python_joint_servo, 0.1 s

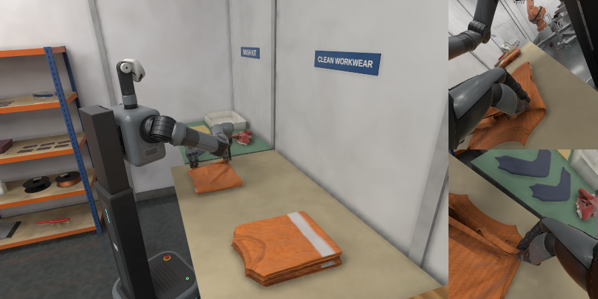R joints 56 23 -58 74 60 -72 -5, 606 -12 53, -18 -31 -93, 48 80 -36, 0, tips 16 35 125, 24 51 125, 6 52 125, -13 48 121. L joints 31 58 -50 109 114 -63 -77, 407 88 47, -12 -29 -95, 32 89 -31, 0, tips 15 -39 124, 23 -46 124, 6 -50 126, -13 -47 121. Torso joints 688. Base. Camera -460 -1245 791, 60 70 -38, 74 -67 -6
right.servo_j([0.974, 0.408, -1.020, 1.292, 1.050, -1.263, -0.084])
right.gripper.move(0.000)
right.move_thumb(0.016, 0.035, 0.125)
right.move_index(0.024, 0.051, 0.125)
right.move_middle(0.006, 0.052, 0.125)
right.move_ring(-0.013, 0.048, 0.121)
left.servo_j([0.533, 1.012, -0.864, 1.897, 1.994, -1.095, -1.346])
left.gripper.move(0.000)
left.move_thumb(0.015, -0.039, 0.124)
left.move_index(0.023, -0.046, 0.124)
left.move_middle(0.006, -0.050, 0.126)
left.move_ring(-0.013, -0.047, 0.121)
torso.move(0.688)
base.move(0.000, 0.000, 0.000)

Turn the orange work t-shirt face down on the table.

right.servo_j([0.932, 0.419, -1.010, 1.316, 1.023, -1.185, -0.091])
right.move_thumb(0.023, 0.079, 0.101)
right.move_index(0.022, 0.026, 0.112)
right.move_middle(0.006, 0.038, 0.118)
left.servo_j([0.547, 1.015, -0.894, 1.911, 1.929, -1.076, -1.312])
left.move_thumb(0.022, -0.078, 0.102)
left.move_index(0.022, -0.025, 0.112)
left.move_middle(0.006, -0.036, 0.118)
left.move_ring(-0.013, -0.048, 0.121)
